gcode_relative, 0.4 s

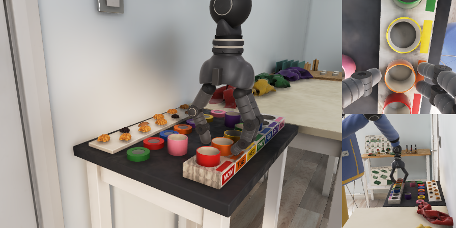R 532 136 57, 0 0 -100, -92 -39 0, 53, tips 0 -38 177, 15 37 178, -15 37 178. Camera 122 525 274, 81 -51 -28, -53 -85 1

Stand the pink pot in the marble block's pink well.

G91 G1 X18.4 Y8.7 Z23.9 A0.0 B0.0 C0.0 S54.2
